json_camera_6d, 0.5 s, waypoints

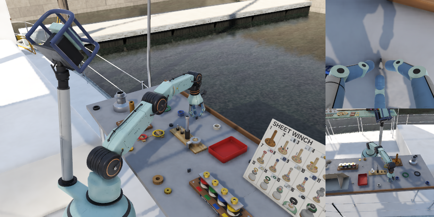R 208 35 1778, 12 84 52, 21 49 -84, 22, tips 0 -20 147, 17 10 147, -16 10 146. Base. Camera 941, -5 -87 -49
{"arm": {"position": [0.208, 0.035, 1.778], "rotation": [0.970, -0.213, 0.118, 0.211, 0.492, -0.844], "gripper": 0.022, "thumb": [0.000, -0.020, 0.147], "index": [0.017, 0.010, 0.147], "middle": [-0.016, 0.010, 0.146]}, "base": [0.000, 0.000, 0.000]}

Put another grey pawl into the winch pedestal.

{"arm": {"position": [0.210, 0.047, 1.785], "rotation": [0.981, -0.185, 0.058, 0.146, 0.504, -0.851], "gripper": 0.023, "thumb": [0.000, -0.020, 0.146], "index": [0.017, 0.010, 0.147], "middle": [-0.017, 0.010, 0.146]}, "base": [0.000, 0.000, 0.000]}
